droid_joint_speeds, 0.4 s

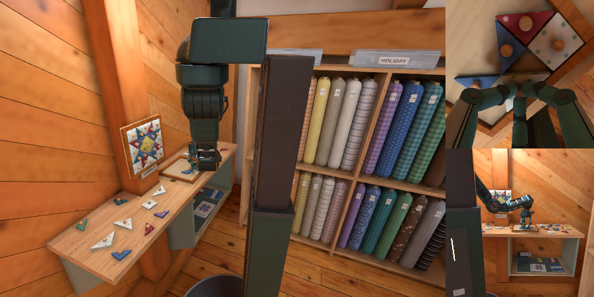R joints 83 28 77 39 -93 110, 207 -459 35, 0 0 -100, -99 11 0, 8, tips 0 -13 152, 10 6 152, -10 6 152. Torso joints 682. Base. Camera -25 555 635, 8 -90 -42, -100 -10 1

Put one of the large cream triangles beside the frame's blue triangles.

[0.00, 0.00, 0.00, 0.00, 0.02, 0.01, 0.95, 0.000, -0.026, 0.011, 0.027, 0.015, 0.013, -0.025, 0.013, 0.012, 0.000, 0.000, 0.000, 0.000]
